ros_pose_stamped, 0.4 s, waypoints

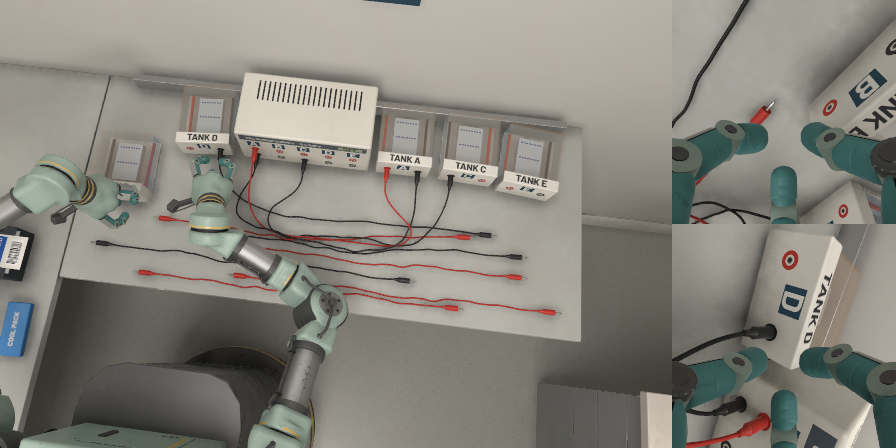R 675 20 110, 76 25 -60, 65 -18 74, 25, tips 0 -21 147, 17 10 146, -18 11 147. L 551 201 120, 10 -12 -99, 36 93 -8, 26, tips 0 21 147, 17 -10 147, -18 -11 147. Base. Camera 283 -320 1242, 25 3 -97, 13 -99 0
right_pose: {position: {x: 0.6751, y: 0.0198, z: 0.1101}, orientation: {x: 0.651, y: 0.614, z: 0.406, w: 0.188}}
right_gripper: {position: 0.0251}
right_thumb: {thumb_x: 0.0000, thumb_y: -0.0205, thumb_z: 0.1467}
right_index: {index_x: 0.0174, index_y: 0.0099, index_z: 0.1461}
right_middle: {middle_x: -0.0183, middle_y: 0.0106, middle_z: 0.1469}
left_pose: {position: {x: 0.5514, y: 0.2009, z: 0.1198}, orientation: {x: 0.180, y: 0.981, z: -0.049, w: 0.059}}
left_gripper: {position: 0.0256}
left_thumb: {thumb_x: 0.0000, thumb_y: 0.0211, thumb_z: 0.1470}
left_index: {index_x: 0.0173, index_y: -0.0103, index_z: 0.1465}
left_middle: {middle_x: -0.0182, middle_y: -0.0107, middle_z: 0.1469}
base: {forward: 0.0000, left: 0.0000, turn_left: 0.000}

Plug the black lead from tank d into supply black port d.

right_pose: {position: {x: 0.6503, y: 0.0033, z: 0.1229}, orientation: {x: 0.544, y: 0.756, z: 0.347, w: 0.110}}
right_gripper: {position: 0.0253}
right_thumb: {thumb_x: 0.0000, thumb_y: -0.0210, thumb_z: 0.1468}
right_index: {index_x: 0.0182, index_y: 0.0104, index_z: 0.1461}
right_middle: {middle_x: -0.0188, middle_y: 0.0104, middle_z: 0.1462}
left_pose: {position: {x: 0.5585, y: 0.1756, z: 0.1120}, orientation: {x: 0.410, y: 0.899, z: -0.003, w: 0.154}}
left_gripper: {position: 0.0257}
left_thumb: {thumb_x: 0.0000, thumb_y: 0.0217, thumb_z: 0.1467}
left_index: {index_x: 0.0173, index_y: -0.0099, index_z: 0.1463}
left_middle: {middle_x: -0.0181, middle_y: -0.0108, middle_z: 0.1469}
base: {forward: 0.0003, left: 0.0000, turn_left: 0.000}
